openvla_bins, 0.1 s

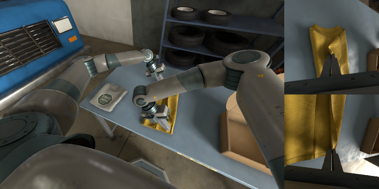R 137 180 562, 54 67 51, 77 -15 -62, 4. L 163 -59 751, 54 68 50, 77 -15 -62, 3. Base. Head 25 50. Camera 571, 0 -64 -77

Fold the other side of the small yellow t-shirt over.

129 128 128 130 125 130 37 128 127 128 130 125 130 28 128 128 128 128 128
